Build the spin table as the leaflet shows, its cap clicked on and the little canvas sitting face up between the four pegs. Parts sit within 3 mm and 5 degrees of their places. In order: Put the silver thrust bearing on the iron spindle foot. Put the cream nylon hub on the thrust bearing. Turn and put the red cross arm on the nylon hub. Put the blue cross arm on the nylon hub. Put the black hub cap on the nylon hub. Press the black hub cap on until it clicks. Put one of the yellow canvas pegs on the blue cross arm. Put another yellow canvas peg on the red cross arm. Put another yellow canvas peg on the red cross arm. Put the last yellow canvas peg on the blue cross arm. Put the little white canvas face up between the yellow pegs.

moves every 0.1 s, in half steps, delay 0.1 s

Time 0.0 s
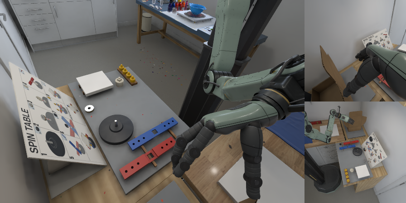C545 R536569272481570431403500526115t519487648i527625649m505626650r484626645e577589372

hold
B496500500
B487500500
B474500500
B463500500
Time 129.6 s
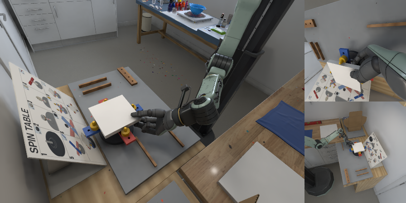C545 R495616341401506511508599514012t520541648i530575648m507570650r487551567e587587402

hold
R500500500t495526490i500494498m500483492
hold
R500500500
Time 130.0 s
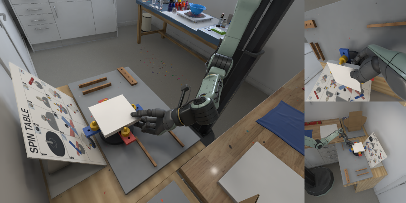C545 R495616342401507512508599514012t520541648i530575648m507571650r487551567e587587402

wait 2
Rt497513495i500497499m500491496
Rt500500499i499500500m500499500
Rt500499500i500501500m500501500
hold
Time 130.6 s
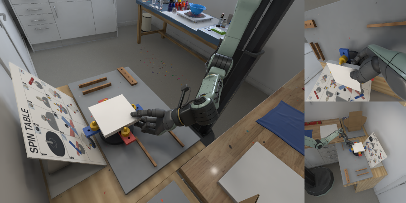C545 R495616341401507512508599514016t520539648i530575648m508571650r487551567e587587402

Rt499500500i500501500m500501500
Ri500501500m500501500
Rt500495500i500506501m500505500r500500501
Rt500489500i501512501m500513499r500498506
Rt500488500i500513501m500513499
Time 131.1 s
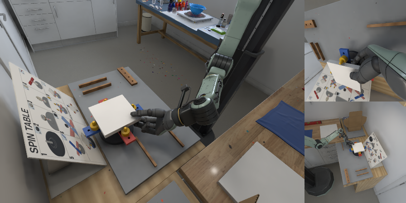C545 R495616341401506512508599514027t520534648i530582649m508578650r487551569e587587402

Rt500492500i500509501m500508500r500499506
Rt500497500i500503501r500499506
Rr500499506
R507500499i500498500
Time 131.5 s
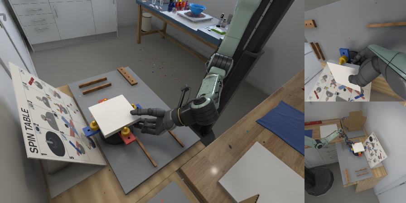C545 R495616341401506512508599514043t520526648i531591650m508586650r487549577e587587402

R520500498i500498500
R538500497i500497500
R554498495
R567486492i500497500
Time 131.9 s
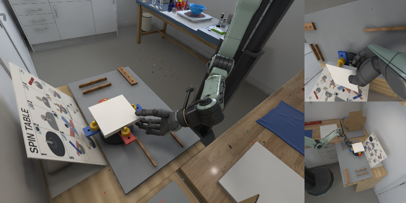C545 R503616341401507511508599514041t520526648i531587650m508586650r487548579e591588403

R574466490
R567454492
R551452493
R534458497
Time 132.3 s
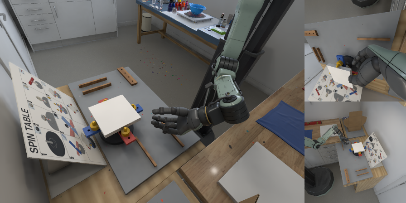C545 R517607339401507511508599514040t520526648i531585650m508586650r487548579e597590404

R523468497
R514480497
hold
hold
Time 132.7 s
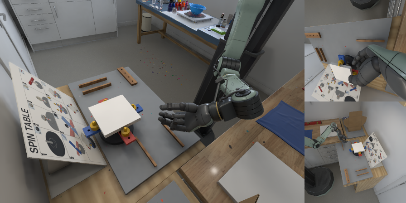C545 R521603338401507512508599514040t520526648i531585650m508586650r487548579e598589403

hold
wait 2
R500498500
hold
hold
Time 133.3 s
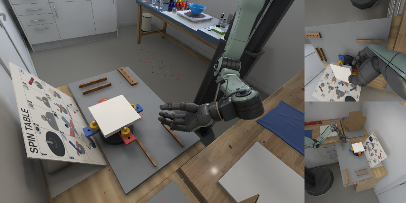C545 R521602338401507512508599514040t520526648i531585650m508586650r487548579e598589402

hold
hold
hold
hold
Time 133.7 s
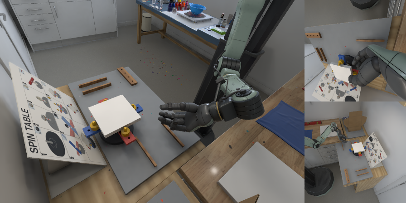C545 R521602338401507512508599514040t520526648i531585650m508586650r487548579e598589402

hold
hold
hold
hold
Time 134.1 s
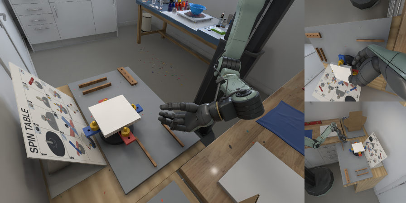C545 R521602338401506512508599514040t520526648i531585650m508586650r487548579e598589402

done
